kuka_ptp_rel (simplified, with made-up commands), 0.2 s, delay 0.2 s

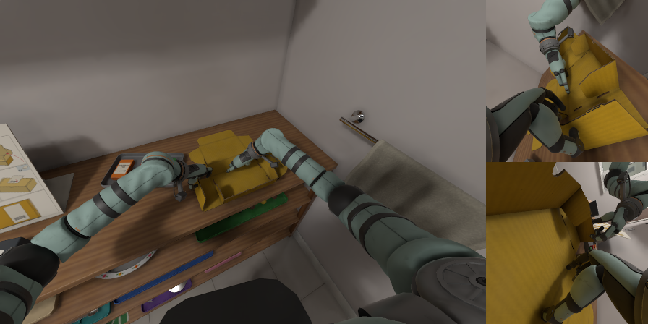R joints 46 28 -29 70 99 -78 -69, 571 -110 873, 42 12 -90, -23 97 2, 52, tips 13 -7 102, 13 80 106, 6 36 62. L joints 48 33 -47 98 68 -69 22, 502 31 908, 11 -3 -99, -57 82 -8, 24, tips 14 -15 90, 13 -65 91, 5 -37 62. Torso joints 291. Base. Head -13 43. Camera 110 -19 1420, 66 -17 -74, -23 -97 2

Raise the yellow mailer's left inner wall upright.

R: GRIP(50.8)
R: SET_index({index_x -1.0, index_y 0.6, index_z -0.7})
L: PTP_REL {A1 -0.01, A2 0.03, A3 0.02, A4 -0.13, A5 0.06, A6 0.12, A7 -0.19}
L: GRIP(24.7)
L: SET_thumb({thumb_x 0.7, thumb_y 0.2, thumb_z 1.1})
